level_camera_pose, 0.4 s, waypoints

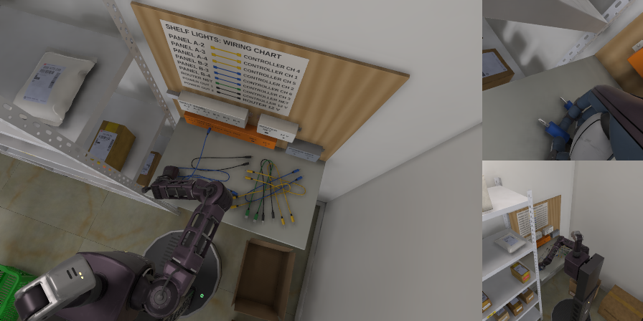R -307 1125 309, 0 100 0, 2 0 100, 3, tips 15 27 90, 16 47 91, 6 37 54, -8 35 48, -18 35 44. Base. Camera 1977, 1 94 33, 100 -1 0
R423781327500600500502500600003t500500500i500500500m500500500r500500500l500500500 B500500500

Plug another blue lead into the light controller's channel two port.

R419744332456590501516507599000t500504498i500496499m500500501
